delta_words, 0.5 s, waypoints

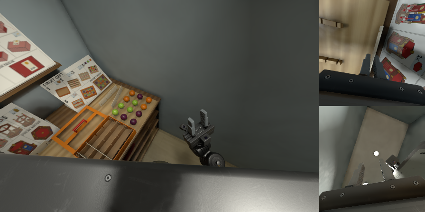R 122 304 159, -29 -94 19, -84 15 -51, 40. L -838 687 65, 0 100 -1, -89 0 46, 10. Base. Camera 786, 0 83 56, 100 0 0

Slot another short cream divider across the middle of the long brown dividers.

R away 1 L right 6 down 41 away 33 tipaway 0 B500500500
